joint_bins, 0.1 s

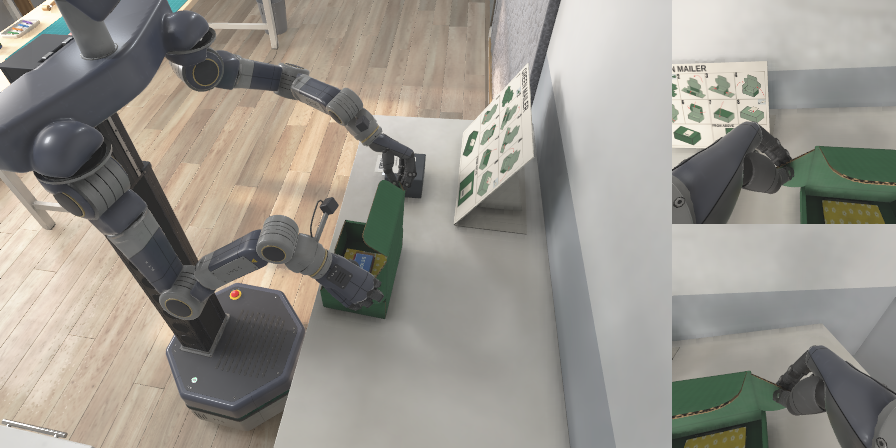R joints 10 25 -15 101 6 -78 49, 579 -144 192, 26 47 -84, 87 -49 -1, 0, tips 16 40 125, 20 52 126, 4 54 125, -13 47 120, -28 49 109. L joints 52 58 -81 97 37 -58 77, 587 148 191, 19 -51 -84, -93 -37 1, 0, tips 15 -39 124, 20 -52 125, 5 -52 126, -14 -49 122, -28 -49 110. Torso joints 631. Base. Camera 708 -662 973, -24 63 -74, 96 26 -8

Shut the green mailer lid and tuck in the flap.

123 123 127 133 115 129 144 0 128 128 128 128 128 128 128 128 128 128 128 128 128 128 128 127 121 128 134 112 121 144 1 128 128 128 128 128 128 128 128 128 128 128 128 128 128 128 128 128 128 128
